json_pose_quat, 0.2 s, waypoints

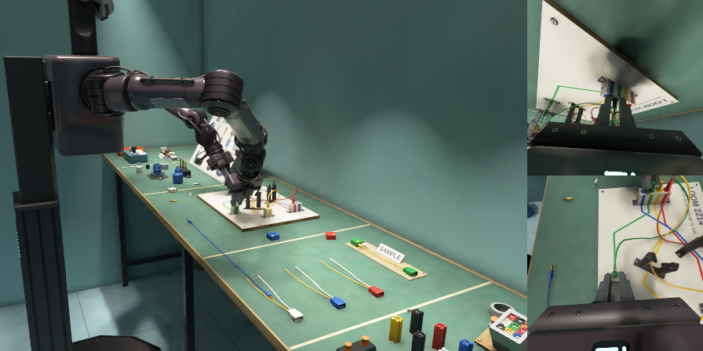R 479 -123 57, -1 55 -84, 100 2 1, 14. L 571 96 58, 32 -51 -80, 83 55 -2, 14. Base. Camera -156 -1426 526, 48 84 -25, 87 -49 2
{"right": {"position": [0.479, -0.123, 0.057], "rotation": [0.202, -0.669, -0.686, -0.202], "gripper": 0.014}, "left": {"position": [0.571, 0.096, 0.058], "rotation": [0.272, 0.445, 0.838, -0.158], "gripper": 0.014}, "base": [0.000, 0.000, 0.000]}

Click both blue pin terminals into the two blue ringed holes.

{"right": {"position": [0.479, -0.130, 0.058]}, "left": {"position": [0.567, 0.103, 0.058], "rotation": [0.272, 0.446, 0.838, -0.157]}}
